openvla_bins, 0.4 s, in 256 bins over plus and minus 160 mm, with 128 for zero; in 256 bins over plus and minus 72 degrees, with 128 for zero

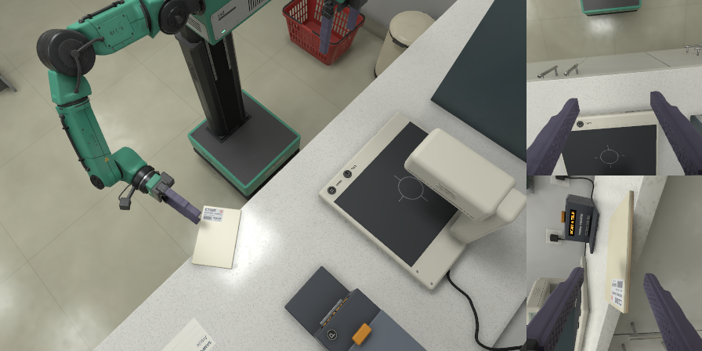R -171 102 887, 81 59 -5, -19 34 92, 67. L 161 -302 760, 5 40 92, 70 -67 25, 80. Camera 1777, -5 -40 -92

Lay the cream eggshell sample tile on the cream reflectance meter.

146 144 120 126 127 128 214 128 128 128 128 128 128 255
